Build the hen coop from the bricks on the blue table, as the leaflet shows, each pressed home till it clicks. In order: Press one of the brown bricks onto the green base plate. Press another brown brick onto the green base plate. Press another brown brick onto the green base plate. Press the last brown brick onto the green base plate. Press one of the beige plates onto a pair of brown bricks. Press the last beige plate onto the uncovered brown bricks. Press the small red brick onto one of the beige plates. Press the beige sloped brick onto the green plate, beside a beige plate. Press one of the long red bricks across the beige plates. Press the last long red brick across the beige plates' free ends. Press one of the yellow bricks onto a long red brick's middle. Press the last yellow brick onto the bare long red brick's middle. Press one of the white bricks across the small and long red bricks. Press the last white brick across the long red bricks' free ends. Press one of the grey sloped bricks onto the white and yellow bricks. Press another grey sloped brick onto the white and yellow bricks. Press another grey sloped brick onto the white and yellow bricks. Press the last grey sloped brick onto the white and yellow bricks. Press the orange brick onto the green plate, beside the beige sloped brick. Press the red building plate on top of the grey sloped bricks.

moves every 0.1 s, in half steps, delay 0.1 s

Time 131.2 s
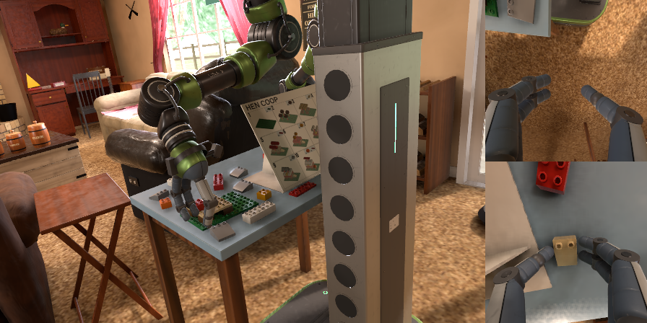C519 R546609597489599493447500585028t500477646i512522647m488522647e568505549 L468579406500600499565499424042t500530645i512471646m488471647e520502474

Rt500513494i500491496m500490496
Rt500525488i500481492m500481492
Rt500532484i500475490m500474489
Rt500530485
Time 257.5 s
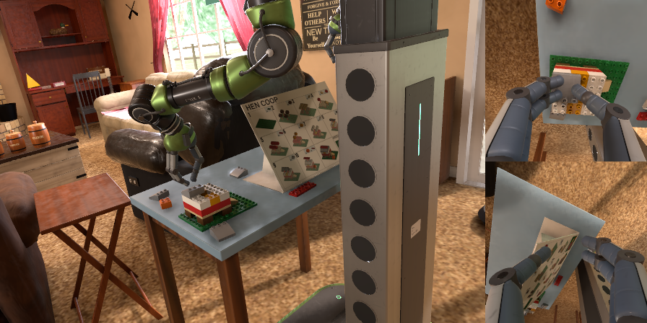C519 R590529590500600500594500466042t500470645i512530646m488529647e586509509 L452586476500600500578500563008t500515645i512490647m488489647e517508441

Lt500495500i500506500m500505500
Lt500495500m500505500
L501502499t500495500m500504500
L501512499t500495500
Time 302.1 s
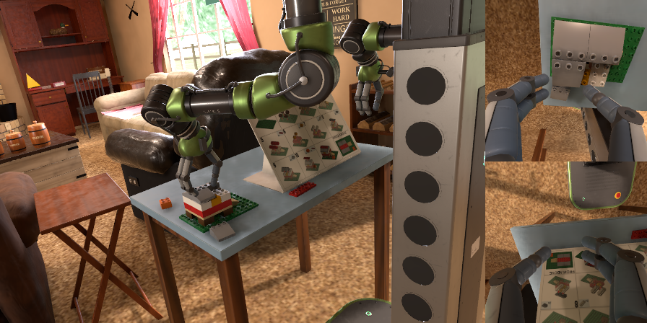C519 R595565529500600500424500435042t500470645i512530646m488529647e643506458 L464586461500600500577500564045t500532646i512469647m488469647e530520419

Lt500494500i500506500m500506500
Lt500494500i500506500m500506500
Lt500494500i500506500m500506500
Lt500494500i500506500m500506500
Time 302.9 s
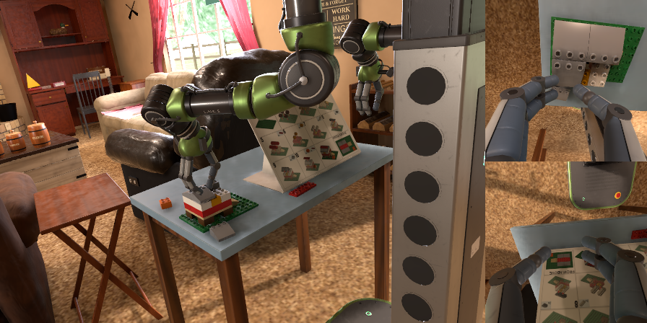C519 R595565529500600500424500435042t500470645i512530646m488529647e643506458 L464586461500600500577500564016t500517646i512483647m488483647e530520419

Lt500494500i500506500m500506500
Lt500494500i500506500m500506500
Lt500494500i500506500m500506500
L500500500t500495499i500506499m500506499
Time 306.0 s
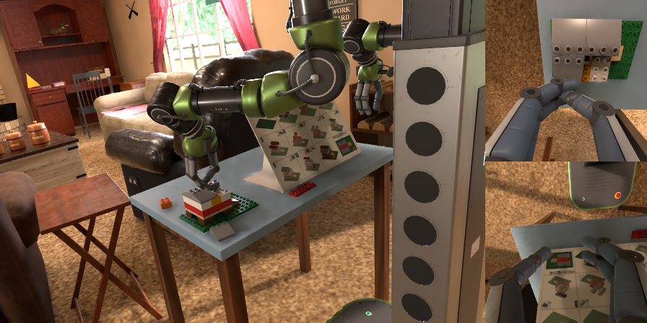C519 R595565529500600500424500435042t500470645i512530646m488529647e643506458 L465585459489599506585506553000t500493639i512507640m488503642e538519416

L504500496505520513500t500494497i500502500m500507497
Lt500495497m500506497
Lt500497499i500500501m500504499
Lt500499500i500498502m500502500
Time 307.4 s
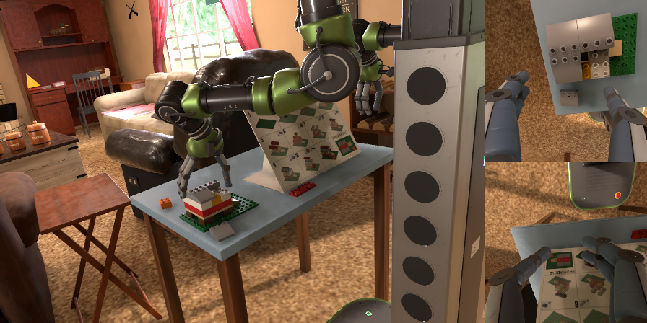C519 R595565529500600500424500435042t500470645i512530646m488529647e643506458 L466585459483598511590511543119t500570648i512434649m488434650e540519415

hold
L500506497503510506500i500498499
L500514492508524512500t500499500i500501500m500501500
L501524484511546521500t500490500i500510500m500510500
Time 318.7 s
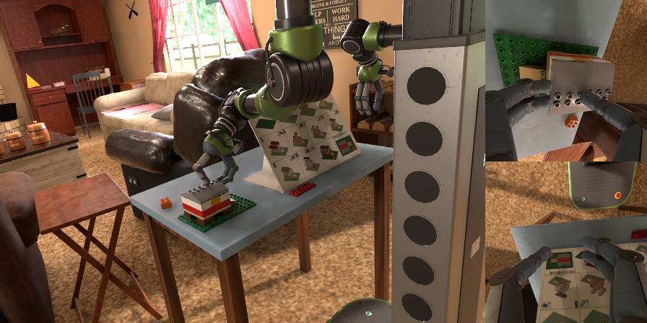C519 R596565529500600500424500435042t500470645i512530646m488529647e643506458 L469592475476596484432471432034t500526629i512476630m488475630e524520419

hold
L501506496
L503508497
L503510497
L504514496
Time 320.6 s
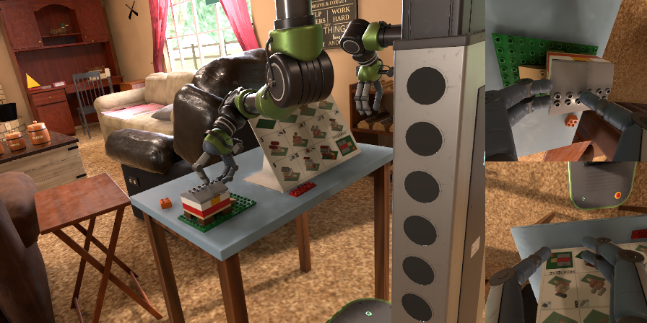C519 R595565530500600500424500435042t500470645i512530646m488529647e643506458 L469592475475596485432472432034t500526629i512476630m488475631e525520418

L498498496
L501502496510502498500
L503504497
hold
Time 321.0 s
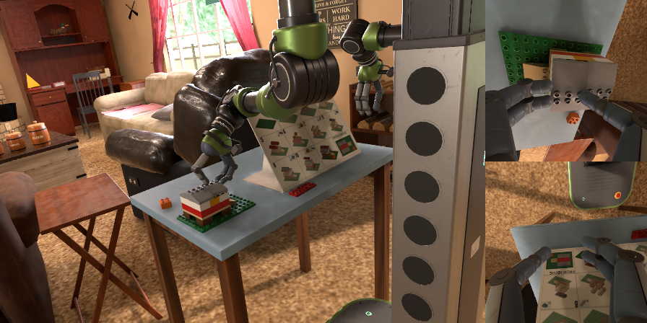C519 R596565529500600500424500435042t500470645i512530646m488529647e643506458 L469591475477597493430478432033t500525629i512476630m488475631e527520414

hold
L503504500
L501504501
L500504503
L499504501
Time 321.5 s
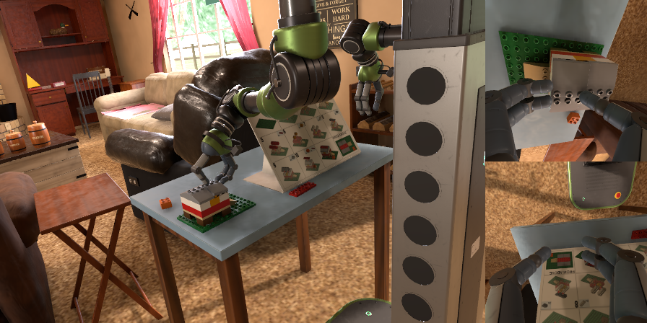C519 R595565529500600500424500435042t500470645i512530646m488529647e643506458 L469591475477597493430478431033t500526629i512476630m488475630e526520414

L497504500
L497504497
L497504494
L498506496
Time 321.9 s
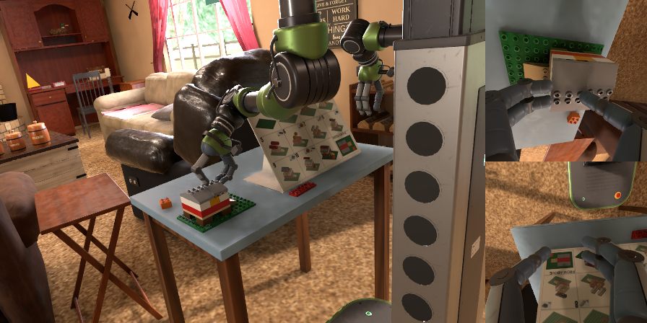C519 R596565529500600500424500435042t500470645i512530646m488529647e643506458 L469591475477597493430479432033t500525629i512476630m488475630e527520414

L503508497
L503510497
L503514497
hold
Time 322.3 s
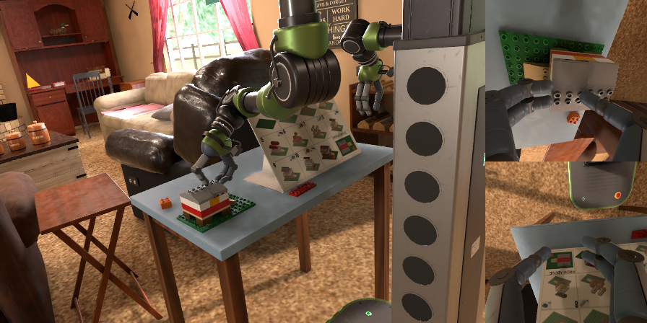C519 R596565529500600500424500435042t500470645i512530646m488529647e643506458 L468592475477597493430479431033t500526629i512476629m488476630e527520414

L504512496
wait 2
L503506497
L501500499500500500500t500492497i500503500m500504499
Lt500497499i500501500m500501500
Lt500501500i500499500m500499500
Lt500503500i500498500m500498500
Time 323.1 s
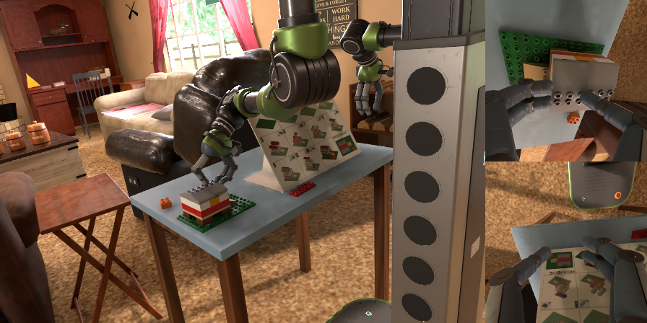C519 R595565529500600500424500435042t500470645i512530646m488529647e643506458 L469592475477597493430479431034t500527629i512476629m488476630e527520414

Lt500504500i500497500m500497500
Lt500503500
Li500498500m500498500
Li500498500m500498500
L500498500i500498501
L500488500i500498501m500499501
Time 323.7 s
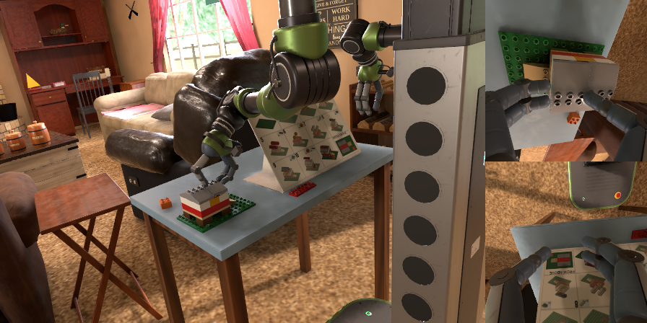C519 R595565529500600500424500435042t500470645i512530646m488529647e643506458 L469592475477597493430478431041t500530629i512473630m488472630e527520414

L500478497500500497500m500499501
L507480487504502487500
L512490475507504474500
L514500467510504466500
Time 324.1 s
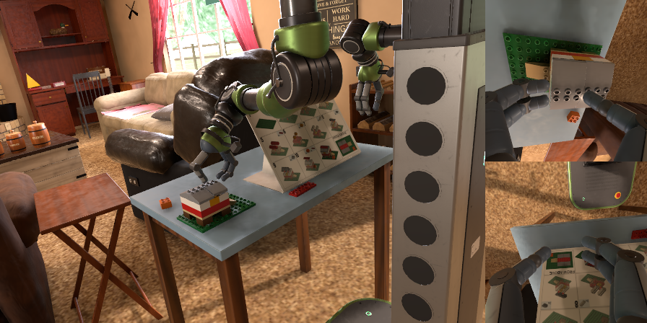C519 R595565530500600500424500435042t500470645i512530646m488529647e643506458 L470589473483598495429484432042t500530629i512471630m488471631e528520412

L514504467510504463500
L512504475507504474500
hold
L503500497
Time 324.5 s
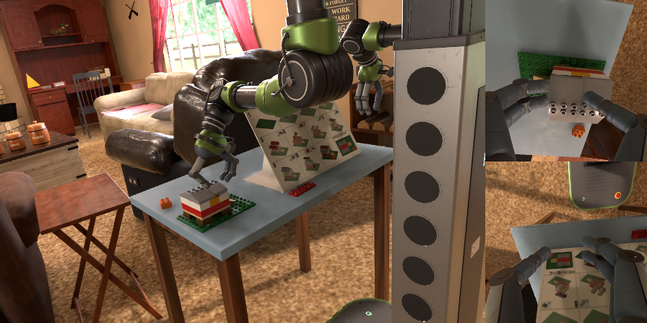C519 R595565529500600500424500435042t500470645i512530646m488529647e643506458 L472590469500600500426500433042t500530629i512471630m488471631e531519409

Lt500496500i500504500m500504500
Lt500495500i500505500m500505500
Lm500505500
Lt500495500i500505500m500505500
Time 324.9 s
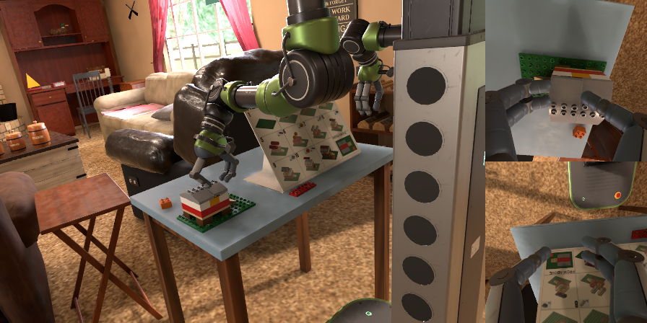C519 R595565530500600500424500435042t500470645i512530646m488529647e643506458 L472590469500600500425500433034t500526629i512475630m488475631e531519409

Lt500495500i500505500m500505500
Lt500495500i500505500m500505500
Lt500495500i500505500m500505500
Lt500495500i500505500m500505500
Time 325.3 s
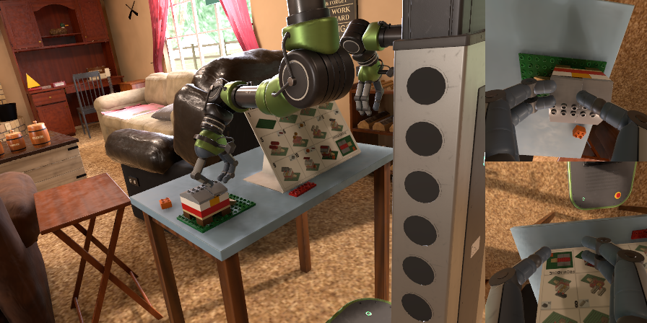C519 R595565529500600500424500435042t500470645i512530646m488529647e643506458 L472590469500600500426500433022t500520629i512481630m488481631e531519409

Lt500496500i500505500m500505500
Lt500496500i500505500m500505500
Lt500496500i500505500m500505500
Lt500496500i500505500m500505500
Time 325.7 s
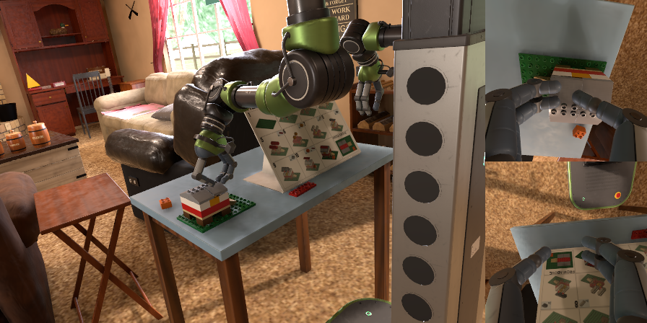C519 R595565529500600500424500435042t500470645i512530646m488529647e643506458 L472590469500600500426500433011t500515629i512487630m488487631e531519409

Lt500496500i500505500m500505500
Lt500496500i500505500m500505500
Lt500496500i500505500m500505500
Lt500496500i500505500m500505500
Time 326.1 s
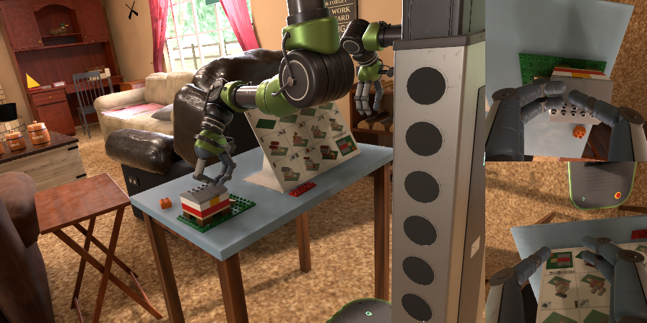C519 R595565529500600500424500435042t500470645i512530646m488529647e643506458 L472590469500600500426500433000t500510629i512493630m488493631e531519409

L500502500t500496500
L501510499t500499500i500501500m500501500
L501522499t500497498i500503498m500503498
L503528497t500494496i500505497m500505497
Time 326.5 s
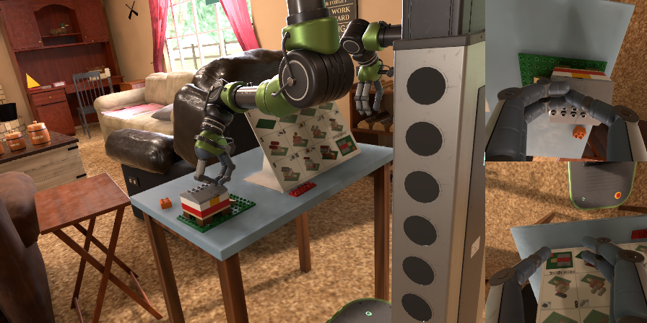C519 R595565529500600500424500435042t500470645i512530646m488529647e643506458 L472591469500600500425500433000t500507629i512496630m488496631e531519410

L503530497t500493495i500506497m500506496
L504530496m500505498
L504534493t500495497
L502532491m500503502
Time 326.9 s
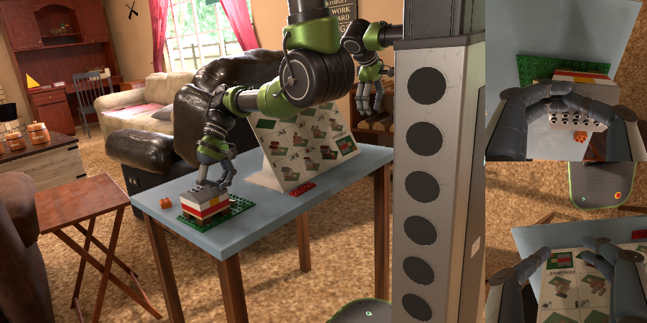C519 R596565529500600500424500435042t500470645i512530646m488529647e643506458 L473594469499600501425500433000t500504626i512498629m488499625e531519409

L501526493
Lt500496499
hold
hold
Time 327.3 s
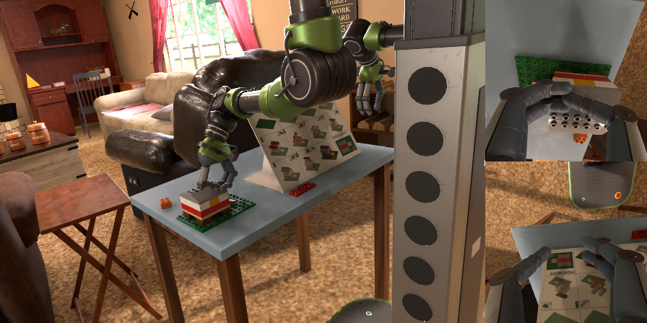C519 R596565529500600500424500435042t500470645i512530646m488529647e643506458 L473595469498600502425500433000t500504625i512498629m488500624e531519409

L500506497
L500490500
L500480500
L497474503
L495462506499502499500
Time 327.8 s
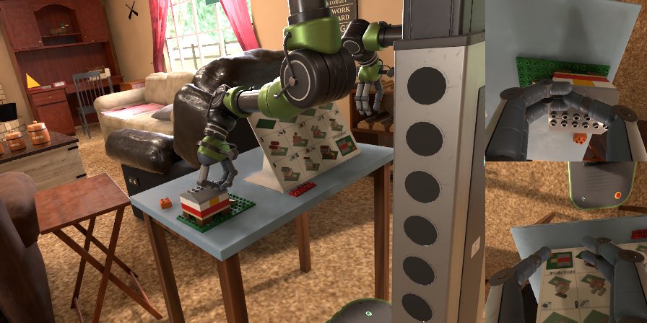C519 R595565529500600500424500435042t500470645i512530646m488529647e643506458 L473593468499600500426500433000t500505627i512498629m488499629e531519409

L486454509499504499500i500503498m500502499
L474456517500508500500t500496498
L461466521500510500500
L467482518
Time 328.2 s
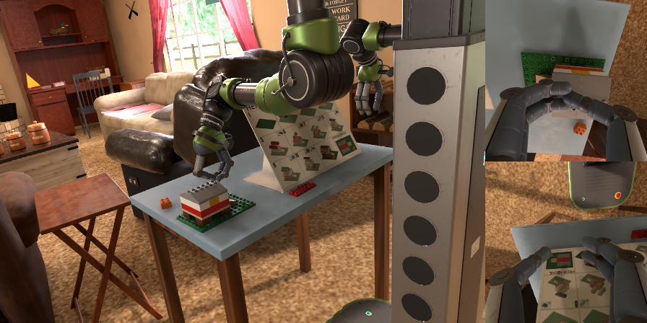C519 R596565529500600500424500435042t500470645i512530646m488529647e643506458 L470586470500600500424500436000t500505628i512498629m488499629e530519411

hold
L494498503
hold
hold
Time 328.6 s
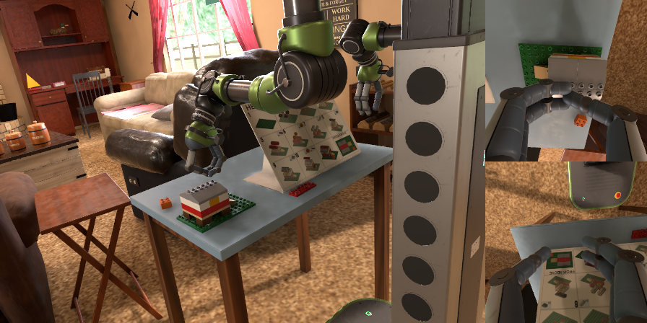C519 R595565530500600500424500435042t500470645i512530646m488529647e643506458 L467584473500600500422500437000t500505628i512498629m488499629e529520413

hold
Lt500500503i500499503m500498503
Lt500519516i500480515m500480516
Lt500545522i500456521m500458522
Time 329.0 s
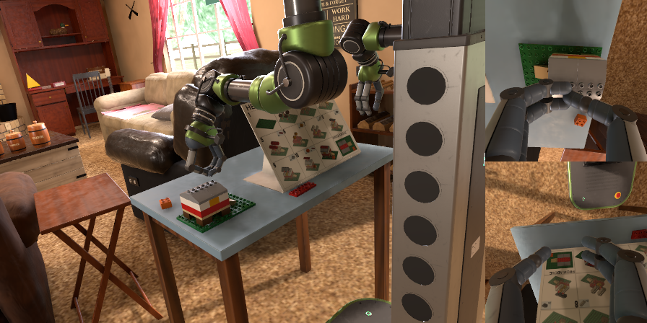C519 R596565529500600500424500435042t500470645i512530646m488529647e643506458 L467584473500600500422500437000t500506630i512497632m488497631e529520413

Lt500559514i500436512m500440514
Lt500550502i500452504m500453504
Lt500528496i500469496m500471497
Lt500514496m500484496
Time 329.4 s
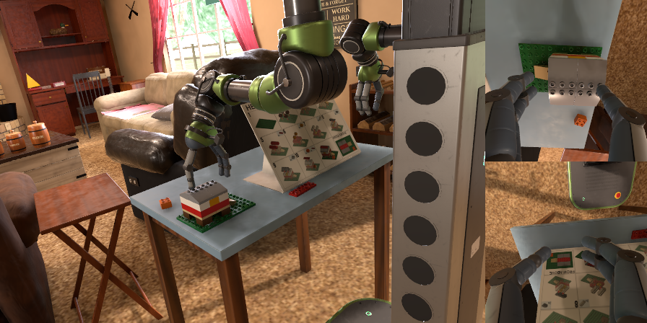C519 R595565529500600500424500435042t500470645i512530646m488529647e643506458 L467584472500600500422500437113t500566648i512435649m488438650e529520413

Lm500490497
Lt500501499i500499499m500498498
L483500509500502500500t500490500i500509499m500509499
L460502523500506500500t500488500i500511500m500512500
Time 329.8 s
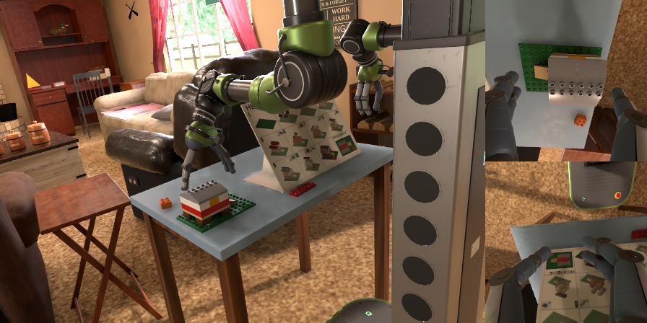C519 R595565529500600500424500435042t500470645i512530646m488529647e643506458 L467584473500600500422500437126t500574645i512428647m488429647e529520413

L423502546500510500500t500489500i500511500m500512500
L391502565500516500500t500489500i500511500m500512500
L370504579500522500500t500489500i500511500m500512500
L361510584500528500500t500489500i500510500m500512500
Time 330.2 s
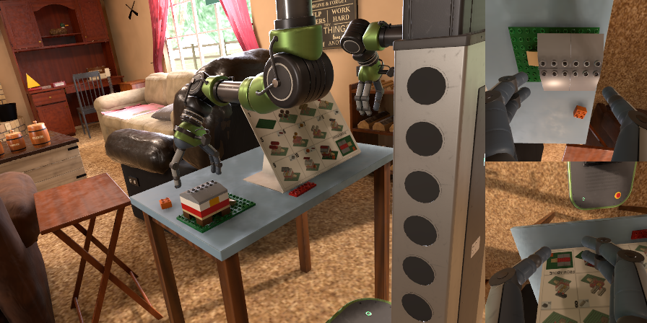C519 R596565529500600500424500435042t500470645i512530646m488529647e643506458 L453585481500600500418500443097t500558646i512443647m488445647e519520427

L369530578500528500500t500489500i500511500m500512500
L385552568501528501500t500489500i500511500m500512500
L418568547501522501500t500489500i500511500m500512500
L453570527503516503500t500489500i500511500m500512500
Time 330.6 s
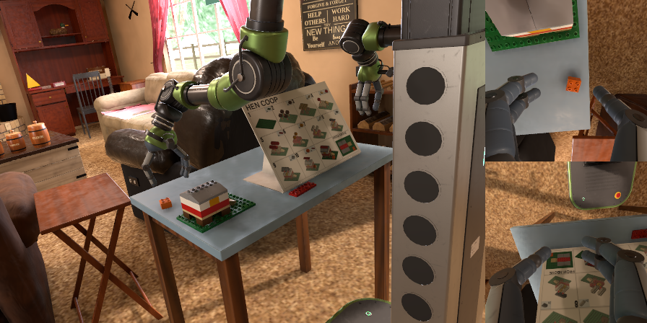C519 R595565530500600500424500435042t500470645i512530646m488529647e643506458 L431591494501600499410501457069t500544646i512456647m488460647e503515443

L482552511t500488500i500512500m500505500
L497530503t500495500i500505500m500505500
Lt500495500i500506500m500504500
Lt500497499i500503499
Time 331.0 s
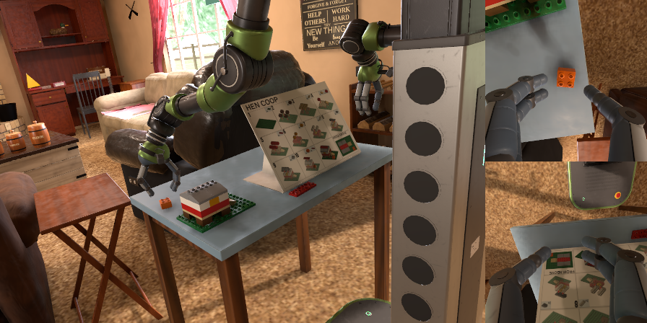C519 R595565530500600500424500435042t500470645i512530646m488529647e643506458 L426599496500600500408500462049t500533646i512467647m488468647e500514445

Lt500498500i500502500m500501500
Lt500499500i500502500m500501500
L501508499
L500522500499500501500
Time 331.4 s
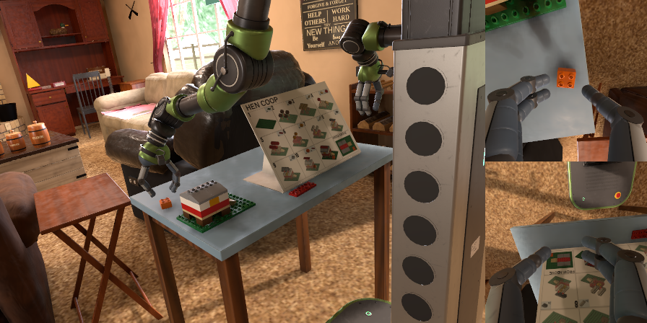C519 R595565530500600500424500435042t500470645i512530646m488529647e643506458 L426600497500600500408500462044t500531646i512470647m488470647e500514446

L501534499
L500540500
L501536499
L501524499
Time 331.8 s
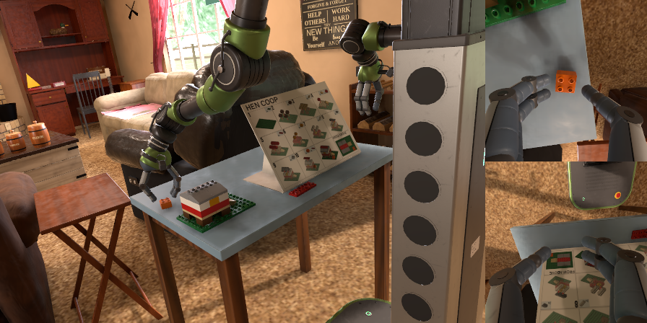C519 R595565530500600500424500435042t500470645i512530646m488529647e643506458 L426606497500600499408500462043t500531646i512471647m488471647e497512448

L501512499
hold
L501500499
Lt500498500i500502500m500502500
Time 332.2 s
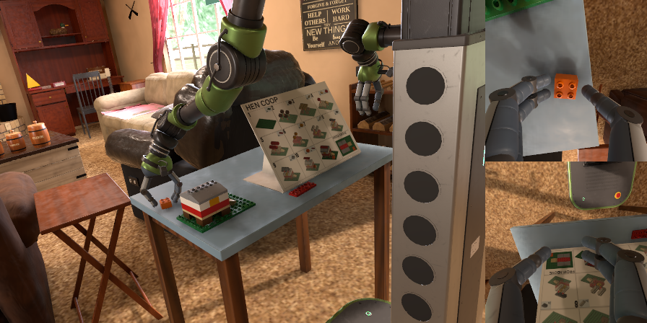C519 R595565530500600500424500435042t500470645i512530646m488529647e643506458 L426608497500600500408499462043t500531646i512471647m488471647e496512449

Lt500490500i500511500m500511500
Lt500488500i500513500m500512500
L501500499t500493500i500505500m500505500
Lt500490496i500508497m500508497
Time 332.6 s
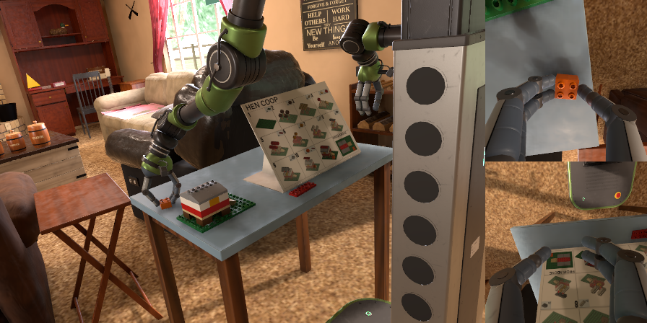C519 R595565530500600500424500435042t500470645i512530646m488529647e643506458 L426608497500600500408499462028t500524646i512478648m488478647e496512449

Lt500478490i500517493m500517493
Lt500468483i500526489m500526489
hold
Li500527489m500527489
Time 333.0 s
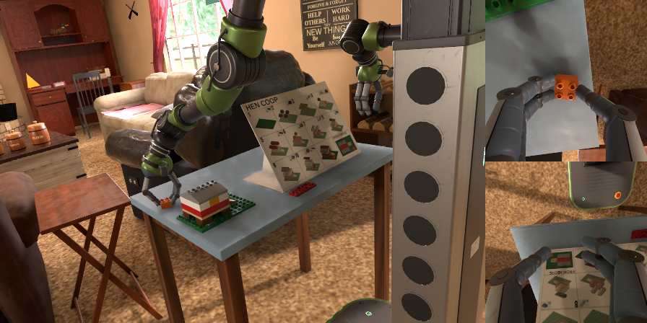C519 R595565530500600500424500435042t500470645i512530646m488529647e643506458 L426608497500600500408499462025t500521644i512479647m488479647e496512449

Li500527488
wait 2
L501484499
L501470499
L506456500500504500500
L513450504501508499500
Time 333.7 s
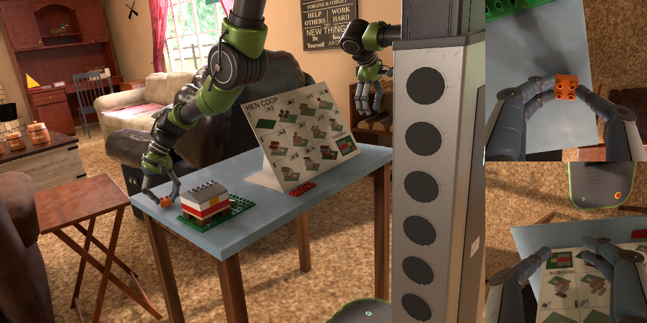C519 R595565530500600500424500435042t500470645i512530646m488529647e643506458 L426605497499600500408499462025t500521644i512479647m488479647e498513447

L534450510501520499500
L559456513501530499500
L577466511501538499500
L587474506501542499500
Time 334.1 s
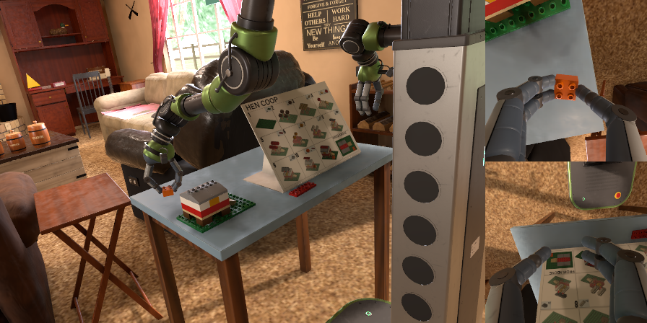C519 R595565530500600500424500435042t500470645i512530646m488529647e643506458 L433597498500600500404500474025t500521644i512479647m488479647e507517440

L588482499501544499500
L589488495501544499500
L587492491501544499500
L587496485500544497500
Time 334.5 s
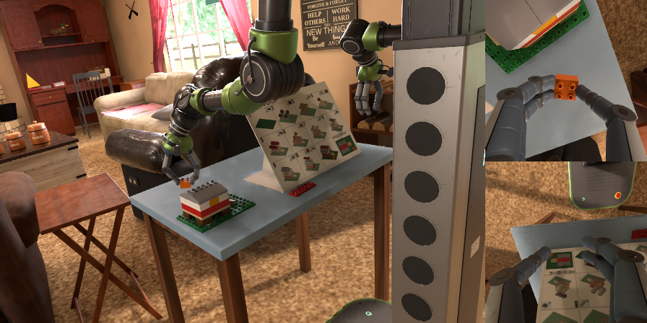C519 R595565530500600500424500435042t500470645i512530646m488529647e643506458 L448594499501600500400501500025t500521644i512479647m488479647e517520430

L586498481500544497500
L584500477500542497500
L582502473501542499500
L579504467501544499500
